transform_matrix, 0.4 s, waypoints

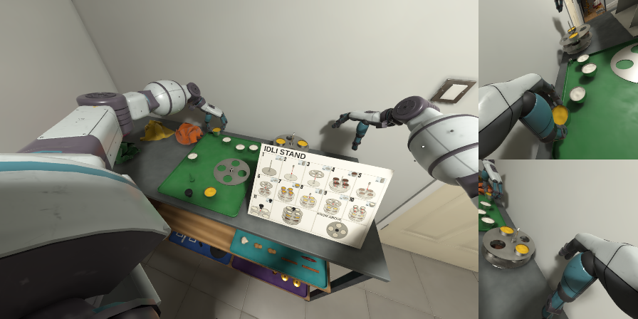R 959 104 195, 11 18 -98, 52 83 21, 119, tips 21 -14 152, 30 130 154, 6 130 154. L 702 739 82, 1 0 -100, -79 61 -1, 46, tips 21 -24 153, 34 -90 155, 8 -90 154. Base. Head 42 43. Camera 159 56 629, 54 49 -69, 67 -74 0
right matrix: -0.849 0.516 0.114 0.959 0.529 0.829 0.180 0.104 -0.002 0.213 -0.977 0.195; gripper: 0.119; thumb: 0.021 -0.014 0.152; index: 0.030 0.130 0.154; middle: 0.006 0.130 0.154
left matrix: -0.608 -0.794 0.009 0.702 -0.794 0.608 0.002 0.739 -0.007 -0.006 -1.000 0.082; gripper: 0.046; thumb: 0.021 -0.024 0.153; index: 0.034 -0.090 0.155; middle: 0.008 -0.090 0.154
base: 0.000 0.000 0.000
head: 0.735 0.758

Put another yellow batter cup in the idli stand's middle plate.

right matrix: -0.849 0.516 0.114 0.959 0.529 0.829 0.180 0.103 -0.002 0.213 -0.977 0.194; middle: 0.006 0.130 0.155
left matrix: -0.655 -0.756 0.009 0.777 -0.756 0.655 -0.005 0.606 -0.002 -0.010 -1.000 0.112; gripper: 0.032; thumb: 0.022 -0.042 0.150; index: 0.033 -0.080 0.153; middle: 0.008 -0.083 0.152
head: 0.735 0.757
